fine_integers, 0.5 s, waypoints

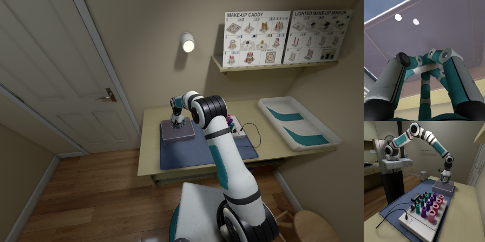R 615 330 96, 0 0 -100, 83 56 0, 13, tips 0 -13 146, 13 -10 142, 7 16 144, -5 12 146, -26 -7 145. Base. Camera 20 202 868, 64 10 -76, 16 -99 0
61499,32976,9637,14709,27750,17,1296,0,-1272,14615,1293,-989,14214,667,1584,14371,-544,1240,14573,-2562,-682,14466,0,0,0

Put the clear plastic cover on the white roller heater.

61660,32319,14837,14712,27737,23,0,-100,1026,13016,414,834,13327,169,-607,12985,425,-1878,12076,46,-311,12963,-5,-12,0
